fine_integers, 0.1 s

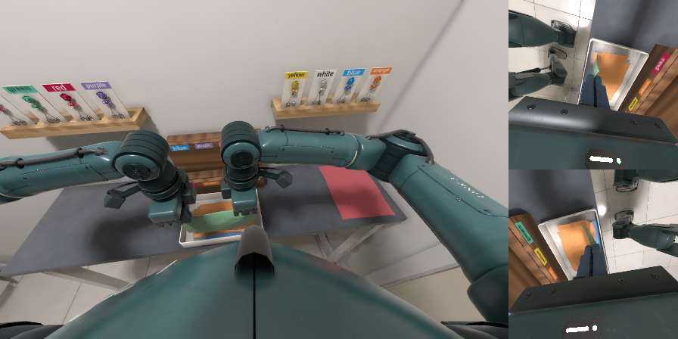R 323 24 157, 0 0 -100, -99 -13 0, 3. L 301 167 157, 1 -1 -100, 99 14 1, 2. Base. Head 0 48. Camera 108 0 544, 67 0 -74, 0 -100 0
32263,2401,15652,23573,-20747,-38,281,30135,16725,15687,20498,23596,46,194,0,0,0,4,8359

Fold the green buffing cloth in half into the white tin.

31816,2280,15300,23328,-20923,-153,0,29898,16727,15230,20765,23459,-55,0,-5,-13,-2,-6,8333
